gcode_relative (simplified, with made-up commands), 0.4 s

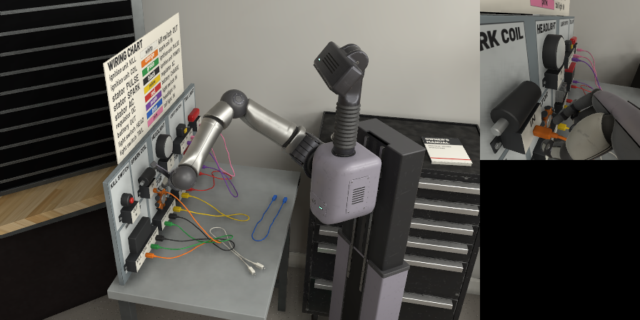R 522 -308 262, 52 -50 -70, -69 -72 0, 13, tips 10 22 104, 13 59 106, 5 37 55, -8 35 50. Base. Camera 836 1043 1122, -35 -80 -49, -91 40 -1

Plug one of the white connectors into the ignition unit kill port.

G91 G1 X11.7 Y60.2 Z8.1 A-1.3 B-1.6 C27.6 S16.2
M100 (index) 0.0 -1.3 -0.1
M100 (middle) 0.0 -0.2 5.1
M100 (ring) 0.1 -0.3 2.9
